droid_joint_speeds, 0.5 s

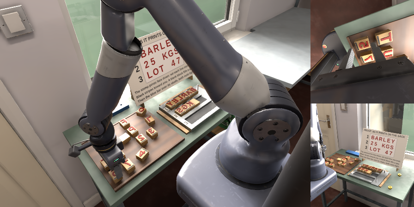R joints -42 48 103 0 29 -47, 348 262 57, 0 0 -100, 100 -2 0, 49. Torso joints 507. Base. Camera -56 364 621, 63 -46 -63, -64 -77 -8

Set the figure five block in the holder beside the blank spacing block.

[-0.01, 0.00, -0.01, 0.00, 0.00, 0.01, 0.55, 0.000, 0.000, 0.000, 0.000]
